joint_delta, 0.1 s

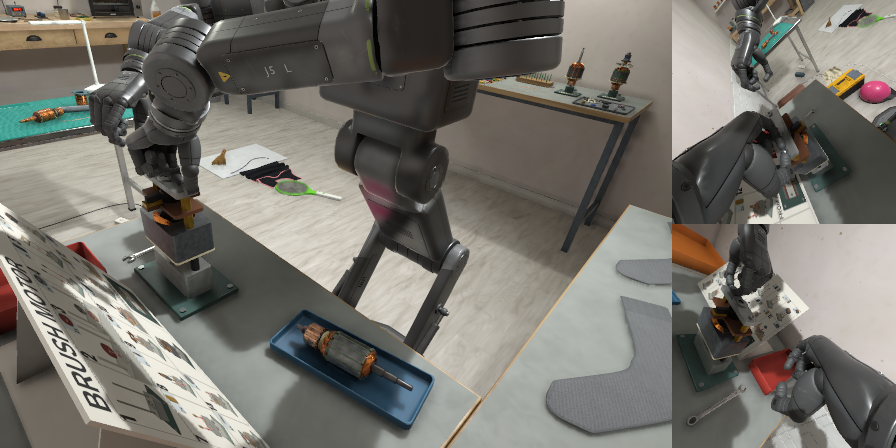R joints 56 79 -67 123 64 -31 18, 438 -245 1015, 26 18 -95, 78 54 31, 10, tips 17 29 106, 17 65 108, 6 43 75, -10 40 66, -21 39 60. L joints 99 22 -107 87 124 -47 -44, 451 -28 1019, 0 0 -100, 7 100 0, 0, tips 19 -36 106, 19 -56 106, 7 -45 63, -10 -42 56, -22 -42 51. Torso joints 359. Base. Camera 696 489 1303, -64 -56 -52, -69 73 6

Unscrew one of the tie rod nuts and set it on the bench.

R502500501500504498498501t500500500i500500500m500501500r500499500l500500500 L591500383591389663815501t500495497i500505498m500501500r500500501l500500500 T499 B500500500
